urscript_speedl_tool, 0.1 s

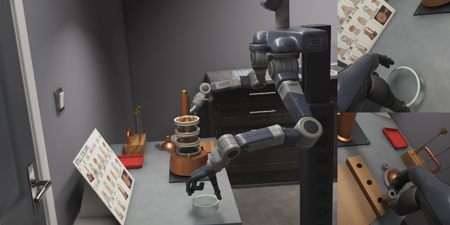R 68 663 2236, -5 100 -2, -88 -5 -47, 13, tips 15 33 123, 24 62 125, 6 60 124, -9 40 60, -21 40 55. L 83 689 1442, 0 100 0, 85 0 -53, 96, tips 15 12 123, 24 -106 124, 6 -106 126, -10 -41 66, -22 -39 60. Base. Camera 753, -2 24 97, 100 8 0

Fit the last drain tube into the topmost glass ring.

speedl(in_tool([0.022, 0.118, -0.193, 0.00, 0.00, 0.00]), a=5) # right
rq_move(253) # right
set_thumb([0.000, 0.000, 0.000]) # right
set_index([0.000, 0.000, 0.000]) # right
set_middle([0.000, 0.000, 0.000]) # right
set_ring([0.001, 0.010, -0.014]) # right
set_little([0.000, 0.000, 0.000]) # right
speedl(in_tool([0.000, 0.000, 0.000, 0.00, 0.00, 0.00]), a=5) # left
rq_move(0) # left
set_thumb([0.000, 0.000, 0.000]) # left
set_index([0.000, 0.000, 0.000]) # left
set_middle([0.000, 0.000, 0.000]) # left
set_ring([0.000, 0.000, 0.000]) # left
set_little([0.000, 0.000, 0.000]) # left
set_base([0.000, 0.000, 0.00])
